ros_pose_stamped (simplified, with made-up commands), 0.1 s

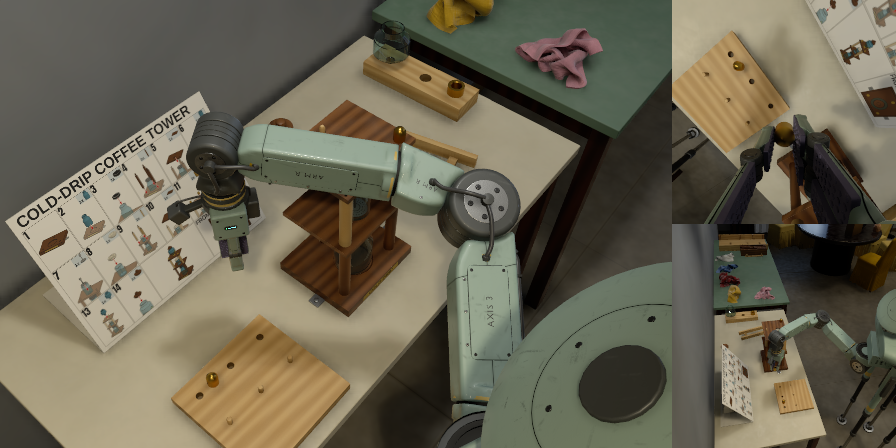R 733 131 235, -1 1 -100, 98 -20 -1, 19. Base. Camera 60 273 1156, 56 -27 -78, -43 -90 0
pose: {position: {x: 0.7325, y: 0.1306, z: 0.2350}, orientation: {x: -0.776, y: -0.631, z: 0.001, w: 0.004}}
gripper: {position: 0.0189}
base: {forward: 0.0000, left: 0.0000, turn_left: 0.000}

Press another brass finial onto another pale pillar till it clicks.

pose: {position: {x: 0.7760, y: 0.1055, z: 0.2720}, orientation: {x: -0.787, y: -0.618, z: -0.001, w: 0.001}}
gripper: {position: 0.0087}
base: {forward: 0.0000, left: 0.0001, turn_left: 0.000}
